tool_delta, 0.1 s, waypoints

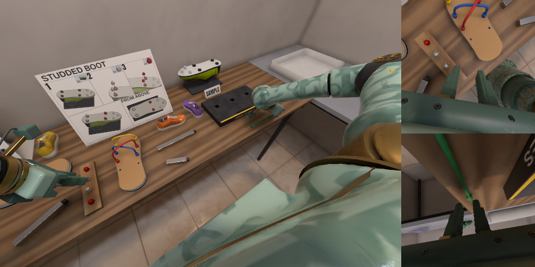R 373 487 527, 63 68 38, -51 0 86, 18. L -332 368 135, 11 94 31, 94 -1 -33, 30. Base. Camera 1329, 0 79 62, 100 0 0

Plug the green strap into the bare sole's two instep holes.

R499501514500500500499 L501500500 B500499500
